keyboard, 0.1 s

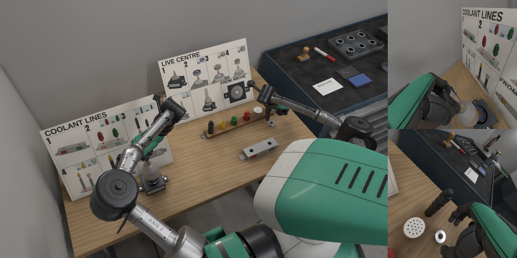R 341 1006 887, 0 100 -1, 82 0 57, 49, tips 15 15 125, 24 78 125, 6 79 125, -10 41 66, -21 39 60. L -173 863 583, -1 100 -1, 92 1 40, 2, tips 19 -40 123, 20 -69 127, 4 -46 119, -10 -43 56, -22 -42 51. Base. Camera 1932, -1 78 63, 100 1 0

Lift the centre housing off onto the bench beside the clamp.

R> x1 L> d14 r6 e7 x2 thumb -2 5 3 index 1 -3 2 middle 1 -4 3
